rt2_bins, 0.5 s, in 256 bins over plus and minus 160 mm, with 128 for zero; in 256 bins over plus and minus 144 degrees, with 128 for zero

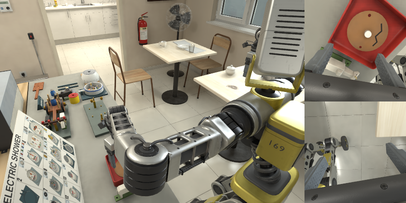R 287 -404 241, 0 0 -100, 0 -100 0, 110. L 310 434 102, 0 1 -100, 13 -99 -1, 80. Base. Camera -172 656 697, 67 -51 -54, -61 -79 -1

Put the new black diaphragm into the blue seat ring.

0 128 128 128 128 128 128 0 64 196 150 128 128 128 70 128 128 128
